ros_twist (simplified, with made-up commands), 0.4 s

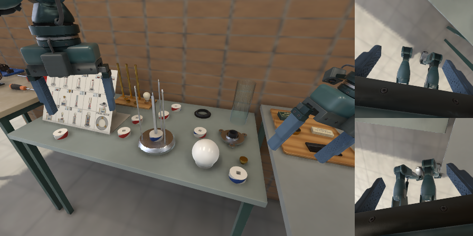R 330 -284 262, 12 33 -94, -8 -94 -34, 110. L 458 145 322, 0 0 -100, 0 -100 0, 110. Base. Head -8 32. Camera 118 -12 489, 84 -12 -53, -14 -99 0

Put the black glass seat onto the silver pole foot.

right_twist: {linear: {x: -0.004, y: -0.037, z: -0.039}, angular: {x: -0.46, y: 0.20, z: -0.02}}
right_gripper: {position: 0.110}
left_twist: {linear: {x: 0.000, y: 0.000, z: 0.000}, angular: {x: 0.00, y: 0.00, z: 0.00}}
left_gripper: {position: 0.110}
cmd_vel: {linear: {x: 0.000, y: 0.000}, angular: {z: 0.000}}
head: {pan: 0.00, tilt: 0.00}
